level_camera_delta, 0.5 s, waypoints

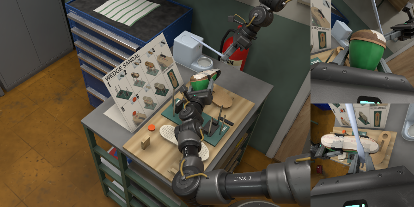R 297 784 977, -52 85 -8, 23 23 94, 17. L 196 854 881, 31 6 95, 85 -47 -25, 74. Base. Camera 1096, 0 74 67, 100 0 0

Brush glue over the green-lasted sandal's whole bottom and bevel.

R540510600522467504483 L500498500503501502491 B500500500
